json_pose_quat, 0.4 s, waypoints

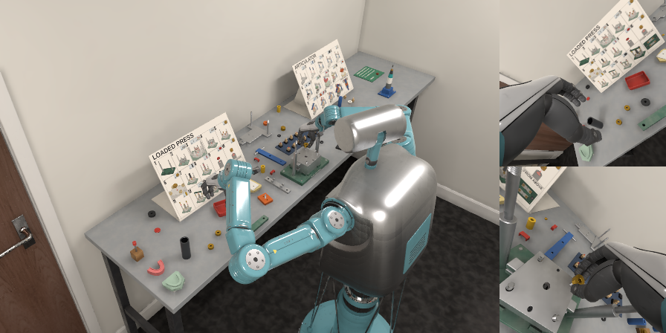R 525 -309 105, 0 -1 -100, 100 1 0, 16, tips 15 31 124, 24 62 125, 6 63 125. L 430 351 297, 0 0 -100, -100 -1 0, 63, tips 15 -7 125, 21 -85 125, 4 -86 125. Base. Camera -389 1125 1388, 50 -57 -64, -75 -66 0
{"right": {"position": [0.525, -0.309, 0.105], "rotation": [0.002, 0.704, 0.710, -0.001], "gripper": 0.016, "thumb": [0.015, 0.031, 0.124], "index": [0.024, 0.062, 0.125], "middle": [0.006, 0.063, 0.125]}, "left": {"position": [0.430, 0.351, 0.297], "rotation": [0.001, 0.710, -0.704, 0.003], "gripper": 0.063, "thumb": [0.015, -0.007, 0.125], "index": [0.021, -0.085, 0.125], "middle": [0.004, -0.086, 0.125]}, "base": [0.000, 0.000, 0.000]}

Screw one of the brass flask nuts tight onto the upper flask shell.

{"right": {"position": [0.525, -0.309, 0.095], "rotation": [0.003, 0.702, 0.712, 0.000], "gripper": 0.002, "thumb": [0.016, 0.040, 0.122], "index": [0.023, 0.058, 0.124], "middle": [0.006, 0.058, 0.124]}, "left": {"position": [0.431, 0.351, 0.297], "gripper": 0.064, "thumb": [0.015, -0.008, 0.125], "index": [0.021, -0.086, 0.125], "middle": [0.004, -0.087, 0.126]}}
